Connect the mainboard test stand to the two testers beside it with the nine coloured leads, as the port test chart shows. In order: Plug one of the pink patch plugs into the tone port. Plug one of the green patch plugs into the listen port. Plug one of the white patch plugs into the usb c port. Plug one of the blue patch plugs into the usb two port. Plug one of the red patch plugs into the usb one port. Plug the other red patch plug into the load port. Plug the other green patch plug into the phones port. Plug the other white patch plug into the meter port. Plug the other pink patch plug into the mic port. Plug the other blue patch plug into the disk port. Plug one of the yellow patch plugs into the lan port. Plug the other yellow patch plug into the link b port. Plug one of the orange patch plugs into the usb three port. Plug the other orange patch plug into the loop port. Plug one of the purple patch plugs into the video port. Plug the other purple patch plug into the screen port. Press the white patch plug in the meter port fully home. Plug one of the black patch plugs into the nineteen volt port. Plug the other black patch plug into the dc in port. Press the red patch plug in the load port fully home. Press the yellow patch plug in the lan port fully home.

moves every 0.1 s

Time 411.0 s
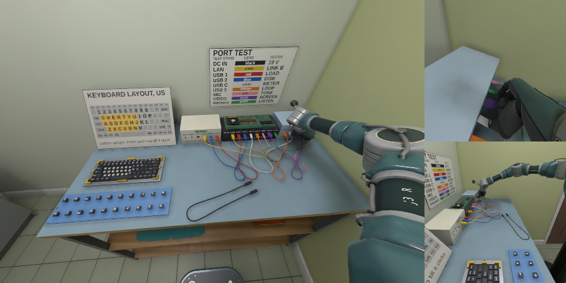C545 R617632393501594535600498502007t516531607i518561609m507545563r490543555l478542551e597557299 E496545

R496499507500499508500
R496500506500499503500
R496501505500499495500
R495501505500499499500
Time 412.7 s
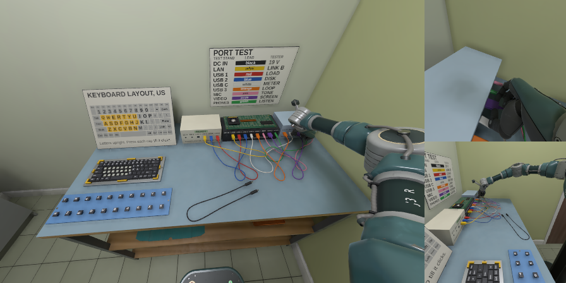C545 R617632393497593535600501505007t516531607i518561609m507545563r490543555l478542551e598557297 E496545

R499500498500497501500
hold
hold
R498499500t503517490i504482489
R497498500t501506497i501493497
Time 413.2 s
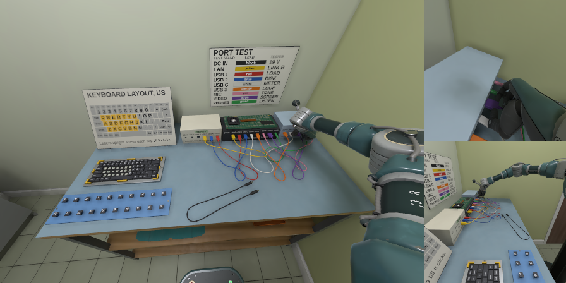C545 R617632393496593535600501507007t516531607i518561609m507545563r490543555l478542551e599556296 E496545

Rt500499500i500501500e497497504
R498497499t500498500
R498490498t500497500i500502500
R497482494501500500500t500497500i500502499
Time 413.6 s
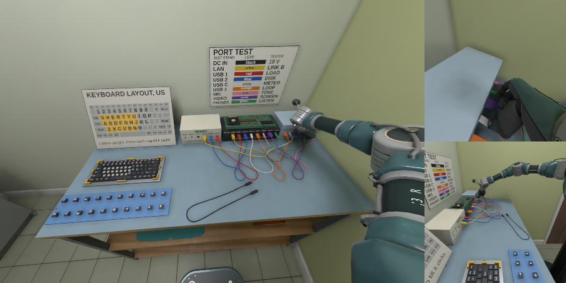C545 R617631393496593535600502507010t516529607i518563609m507545563r490543555l478542551e599554295 E496545

R493478484505500500500t500496500i500506499m500499502r500499502l500499501
R491480475508500499500t501498499i500504499m500499505
R490484473508500500500t501500499m500500506r500500505l501498505
R491487479507499500500m500500506r500499504l501499504
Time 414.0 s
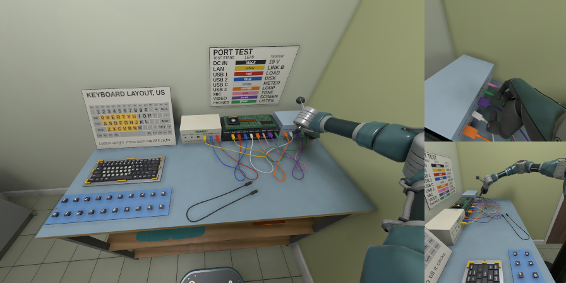C545 R613623385496590544600500507015t517526606i518568608m507544567r490542558l478540553e607550286 E496545

R494493488m500500505r500499507l501498504
R497497496502500500500m499499504l501499503
Rm499499503r500499503
Rr500500502l500500502
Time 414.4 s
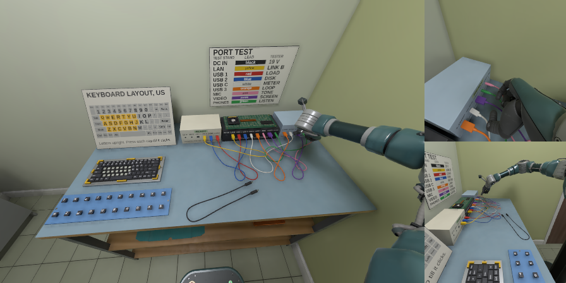C545 R612621383496588547600500508014t517527606i518568608m506544573r490541565l479538557e610550283 E496545

Rm500500501
Rr500500501l500500501
Rl500501501
hold
R499500499t501502500i500497499
R496504502501501499500t500505500i500495499
R493508506503503499500i500495500
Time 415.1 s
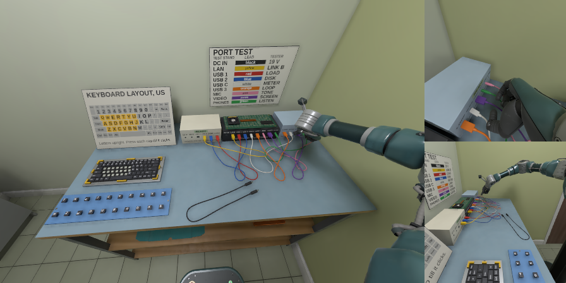C545 R612622383497588548600500507011t517529606i518565607m506543574r490540566l478539560e609550283 E496545

R490511508504504499500t500503500i500495500
R490511508505504499500i500495500
R492511507504503499500t500501500i500495500
R494511506503502499500t500502500i501495500
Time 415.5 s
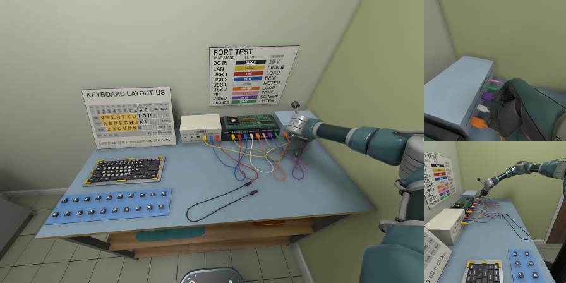C545 R609626387500585553600498502004t517532606i518560608m506543574r490540566l478539560e606552288 E496545

R496512504502501499500t500503500i501495500
R497512503t500503500i500495500
R498509503t500503500i500495500
R499506503t500503500i500496500
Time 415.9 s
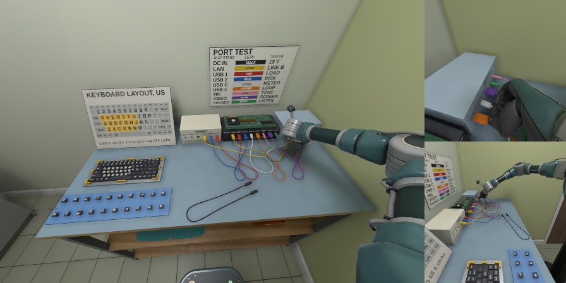C545 R608631389501584554600497501000t517536606i519554608m506543574r490540566l478539560e603555291 E496545

R499503502t500503500i501495499
Rt500503500i501495498
R499499499t500504500
Rt500505500
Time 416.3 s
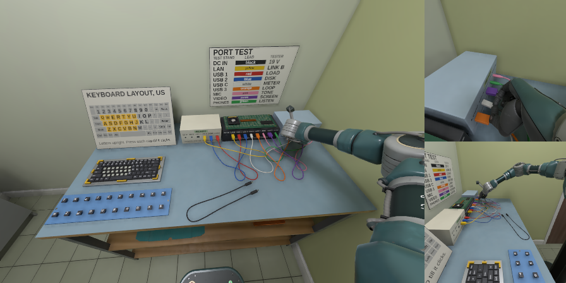C545 R608632390501584554600497501000t517538607i520550608m506543574r490540566l478539560e602556292 E496545

Rt500505499
Rt500506499
hold
Rt501506499
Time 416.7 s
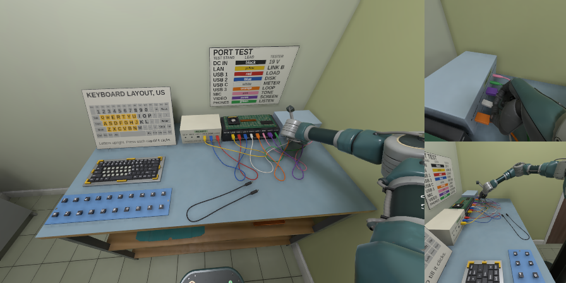C545 R608632390501584554600497501000t517540608i519551608m506543574r490540566l478539560e603556292 E496545

Rt501507498
Rt501502498i500499499
Rt501508494i501493495m500500499r500500499l501500499
Rt503515489i503486490m500500497r500500497l501500497
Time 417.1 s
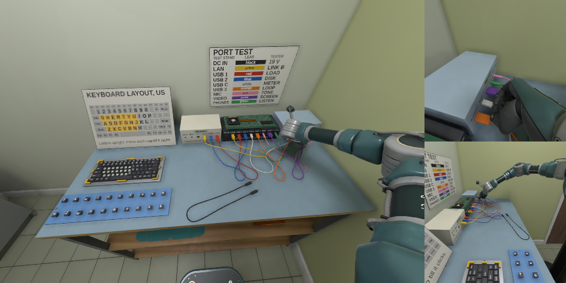C545 R608632390501584554600497501000t517542607i519551608m506544574r490540566l479539559e602556292 E496545

Rt504520486i504483487
Rt503515491i503487491m500500497r500500497l501500497
Rt503515490m500500497r500500497l501500498
Rt504517489i504485489m500500497r500500497l500500498
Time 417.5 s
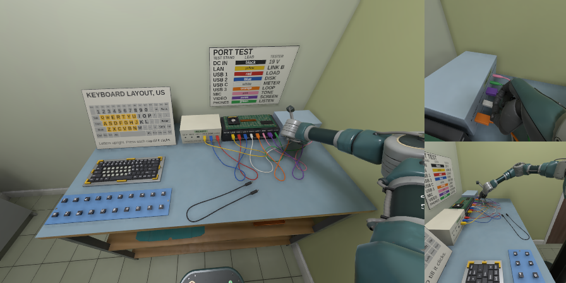C545 R608632390501584554600497501000t517542607i519551608m506544569r490540562l479539555e602556292 E496545

Rt504517488i504484488m500500497r500500497l500500498
Rt504518488m500500497r500500497l500500498
Rt504519487i504483487m500500497r500501498l500501498
Rm500500497r500501498
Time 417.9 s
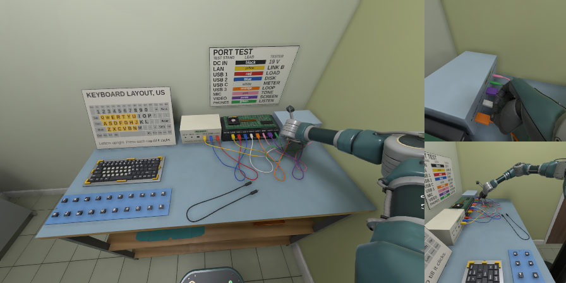C545 R608632390501584554600497501000t516542607i519551608m506544566r490540559l479540553e602556292 E496545

Rt503512492i503490493m500501498l500501499
Rt502508494i501493495m500500497r500501497l500501498
Rt502505496i502496497m500500497
Rt502508494i501493494m500501497r500501497l500501498
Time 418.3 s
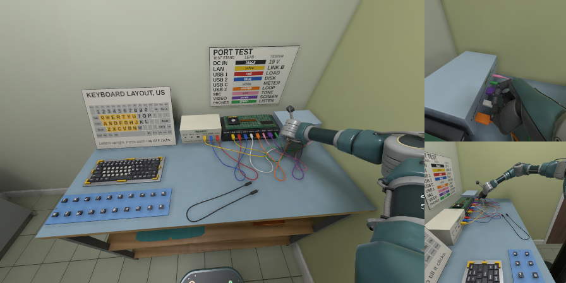C545 R608632390501584554600497501000t517542606i522550607m506544562r490542556l478541551e602556292 E496545

Rt503516489i500487490m500501500r499502500l500501500
Rt504520485i502482486
Rt504517488i503485489m500500502r500500501l500499501
Rt503506495i502495496m500499504r500498506l501497503
